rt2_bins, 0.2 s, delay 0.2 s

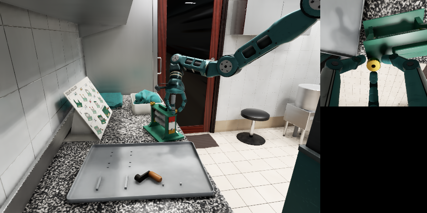R 420 365 1010, -1 0 -100, 91 -41 0, 38, tips 0 -27 152, 24 14 152, -24 14 152. Base. Camera -486 631 1358, 92 -19 -33, -20 -98 1

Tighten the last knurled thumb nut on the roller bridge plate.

0 128 128 128 128 128 122 207 128 129 128 127 127 128 128 128 128 128 128 128
